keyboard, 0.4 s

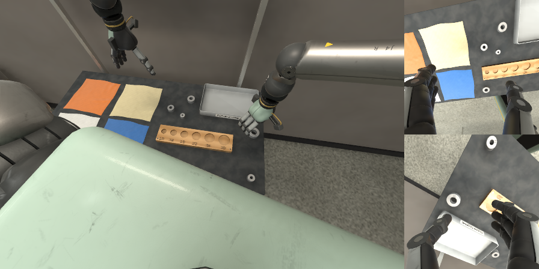R 218 547 315, 0 100 -1, -88 -1 -48, 76, tips 0 -48 145, 23 46 146, 0 46 146, -23 46 146. L -266 415 510, 0 100 0, 92 0 -39, 126, tips 0 76 145, 23 -74 147, 0 -74 147, -23 -74 147. Base. Camera 735, 0 90 44, 100 0 0

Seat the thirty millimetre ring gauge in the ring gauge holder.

R> d21 f19 w15 q16
